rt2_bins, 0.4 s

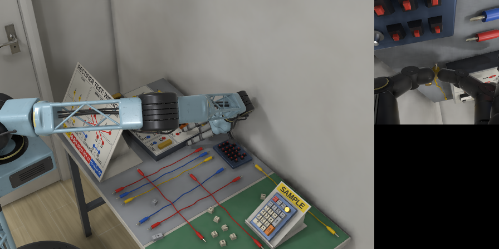R 831 -141 29, -3 53 -85, -95 26 19, 3, tips 0 -15 158, 30 107 171, 0 11 160, -30 107 170. Base. Camera -204 -1207 1358, 49 58 -65, 76 -64 1

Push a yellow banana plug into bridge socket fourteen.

0 128 128 130 128 128 128 255 128 123 131 128 126 129 128 135 134 128 125 130 128 128 128
